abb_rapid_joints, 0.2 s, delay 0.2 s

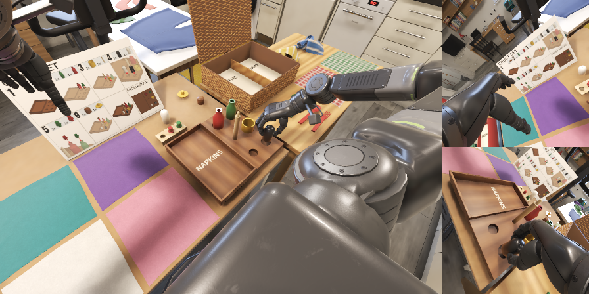R joints 65 113 -98 105 137 -34 -75, 248 -525 84, 0 0 -100, 84 54 -1, 30, tips 15 26 124, 24 70 125, 7 70 125, -10 43 56, -22 42 51. L joints 87 1 -57 83 41 -108 61, 532 -53 344, 0 0 -100, -100 0 0, 96, tips 15 12 123, 21 -106 124, 4 -106 125, -13 -107 122, -28 -104 102. Torso joints 288. Base. Head -46 52. Camera 64 -58 610, 40 -44 -80, -72 -70 3
T_ROB_R: MoveAbsJ [64.5,112.6,-97.7,105.3,136.7,-33.9,-74.7], vmax, fine, tool0;
T_ROB_R: g_MoveTo 29.6;
T_ROB_R: Set_thumb [15.2,25.6,123.8];
T_ROB_R: Set_index [23.8,70.2,125.0];
T_ROB_R: Set_middle [6.6,70.2,125.0];
T_ROB_R: Set_ring [-10.1,42.7,55.9];
T_ROB_R: Set_little [-21.8,41.8,50.9];
T_ROB_L: MoveAbsJ [86.9,1.4,-57.2,83.1,41.4,-107.6,60.7], vmax, fine, tool0;
T_ROB_L: g_MoveTo 96.0;
T_ROB_L: Set_thumb [15.1,12.0,123.1];
T_ROB_L: Set_index [21.1,-105.7,124.2];
T_ROB_L: Set_middle [4.0,-106.2,125.3];
T_ROB_L: Set_ring [-12.5,-106.9,121.6];
T_ROB_L: Set_little [-28.1,-104.4,102.2];
Set_torso [288.3];
Set_base [0.0,0.0,0.0];
Set_head [-45.9,51.5];

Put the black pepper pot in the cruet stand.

T_ROB_R: MoveAbsJ [65.3,111.4,-100.1,104.3,137.6,-32.5,-76.4], vmax, fine, tool0;
T_ROB_R: g_MoveTo 15.2;
T_ROB_R: Set_thumb [17.0,42.4,118.9];
T_ROB_R: Set_index [22.6,61.2,122.9];
T_ROB_R: Set_middle [6.4,62.2,122.6];
T_ROB_R: Set_ring [-10.2,43.0,55.8];
T_ROB_R: Set_little [-21.4,41.8,50.8];
Set_base [0.0,0.1,0.0];
